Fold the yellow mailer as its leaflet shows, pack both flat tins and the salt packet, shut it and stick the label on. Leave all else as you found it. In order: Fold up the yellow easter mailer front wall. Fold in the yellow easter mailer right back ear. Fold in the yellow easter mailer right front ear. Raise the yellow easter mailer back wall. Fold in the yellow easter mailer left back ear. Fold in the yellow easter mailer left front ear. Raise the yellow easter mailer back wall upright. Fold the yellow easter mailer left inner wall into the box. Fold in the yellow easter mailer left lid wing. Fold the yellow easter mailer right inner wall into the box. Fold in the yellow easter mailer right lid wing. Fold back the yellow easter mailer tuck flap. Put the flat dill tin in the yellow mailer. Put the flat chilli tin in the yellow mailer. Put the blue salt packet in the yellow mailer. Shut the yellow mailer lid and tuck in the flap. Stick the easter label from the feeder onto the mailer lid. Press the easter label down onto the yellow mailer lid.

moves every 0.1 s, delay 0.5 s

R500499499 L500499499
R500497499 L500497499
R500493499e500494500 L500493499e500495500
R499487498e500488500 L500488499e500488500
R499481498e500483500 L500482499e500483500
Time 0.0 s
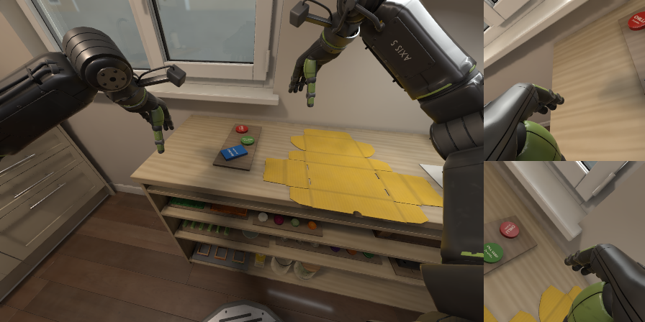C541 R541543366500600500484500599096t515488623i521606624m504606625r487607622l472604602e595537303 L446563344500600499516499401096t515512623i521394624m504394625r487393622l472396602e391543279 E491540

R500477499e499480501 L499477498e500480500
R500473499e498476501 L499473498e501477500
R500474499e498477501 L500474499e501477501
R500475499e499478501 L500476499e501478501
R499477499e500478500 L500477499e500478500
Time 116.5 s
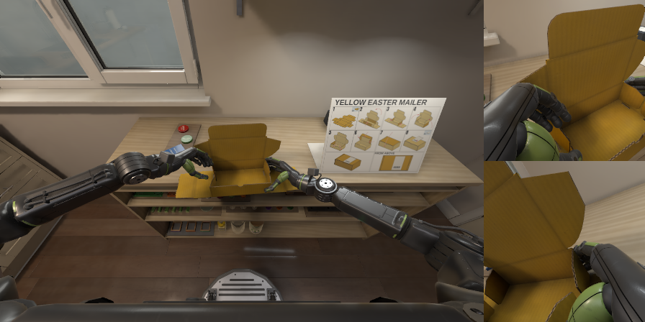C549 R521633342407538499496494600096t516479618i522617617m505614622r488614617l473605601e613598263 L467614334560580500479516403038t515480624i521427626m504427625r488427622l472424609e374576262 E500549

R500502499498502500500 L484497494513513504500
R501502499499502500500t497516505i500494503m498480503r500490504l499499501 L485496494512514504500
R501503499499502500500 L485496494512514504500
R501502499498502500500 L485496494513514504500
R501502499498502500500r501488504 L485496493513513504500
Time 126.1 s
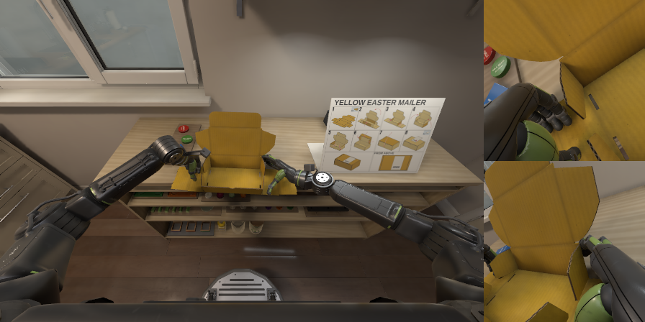C549 R517633341409540490487494599096t515464606i521631606m504631608r488631605l470623586e612597267 L452637347503598481498481402029t515476624i521433625m504431625r488429622l473427609e395595279 E500549

Li502480501
R498501502 L500512498
Li502480502
Ri500498501 Lm500488504
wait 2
R495502498502505499500 Li501480502
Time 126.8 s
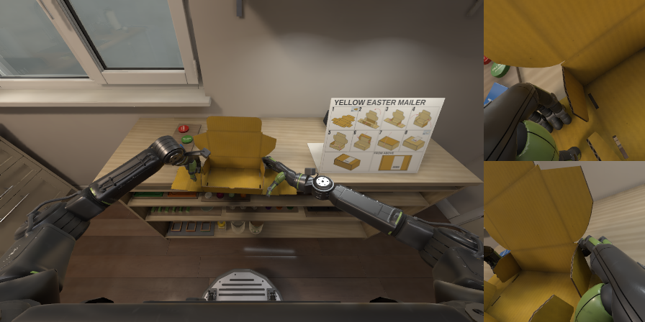C549 R517633341408539491488493599096t515464606i521630607m504631608r488631605l470623586e611598266 L452638347503598481498481402031t515476624i521431624m504430625r488429622l473427609e395595280 E500549

R491502496503511498500
R491502499501511499500
R494500504500508501500i500499501
R496500505
hold
hold
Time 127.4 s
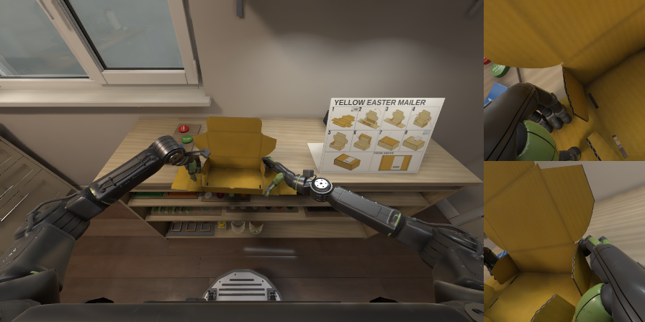C549 R515634340408540500496491600096t515464606i521630607m504631608r488631605l470623586e612598266 L452637347503598481498481402031t515476624i521430625m504430625r488429622l473427609e395595280 E500549

hold
R498501503t501508508m500487510r500488510l502488511
Rt501512510i500501500
Rm500487510r500488510l501488511
Rt501502502m500490506r500487508l500491507
Rt501502500i500496502m500499499r500500499l499507494
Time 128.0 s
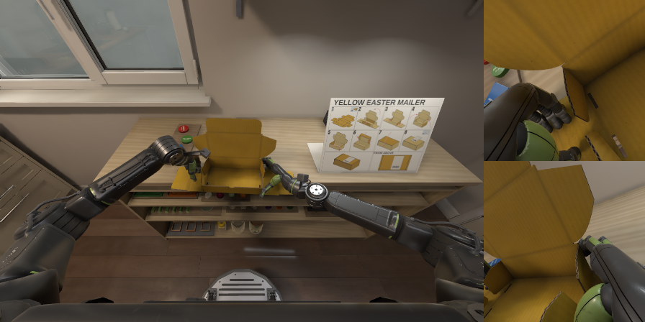C549 R514634341408539506502491600096t515463606i521629607m504631608r488631605l470623586e612597267 L452637347503598481498481402032t515476624i521430625m504429625r488429622l473427609e395595280 E500549

Rt500502500r500503497
Rt500507504i500494504m500500499r500503498l500507495
Rt500507505
Rt500505503r499500500
Rt500503502i500496503m500496502r500499501l500498501 Li501480501
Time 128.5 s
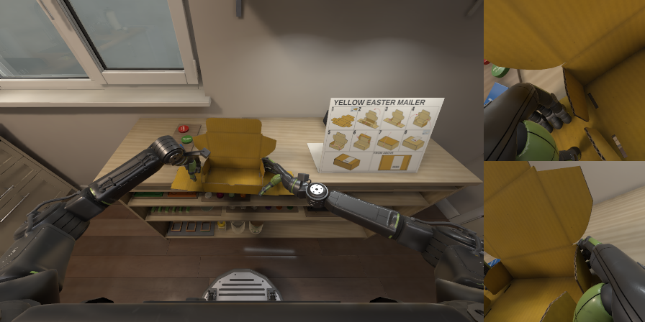C549 R514633342408539506502491600096t515468611i521630608m504617619r488615617l472607600e612597267 L452637347503598481498481402032t515476624i521430625m504429625r488429622l473427609e394595280 E500549

Rt500502501i500495503m500495502l500498501 Lm500490503
Rt499503502i500495504r500499500l500498501
Rt499504502i501495503m500495502r500498501l500499501
Rt500506503
Rt500507503i501496502m500495502r500499500l500499501
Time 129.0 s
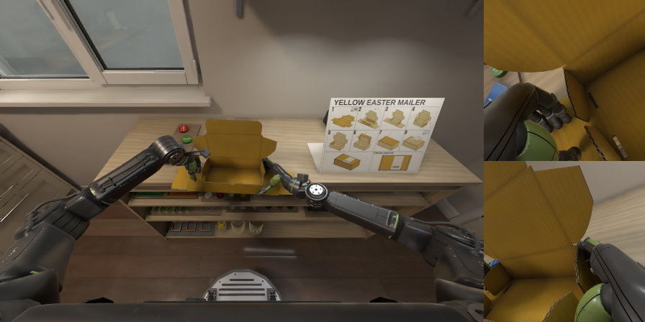C549 R514634342408539506503491600096t515474615i521625611m504618618r487619614l472614596e612598267 L452637347503598481498482402032t515476624i521430625m504429625r488429622l473427609e395595280 E500549

Rt500507503i500496502m500494502r500499501l500498501
Rt500508503i500495503m500493502l500498501
Rt499508504i500494504m500492503
Rt499508504i500493504r500498501
hold
Rt500510504i500492504m500491503r500497501 Lm500491503
Li502480501
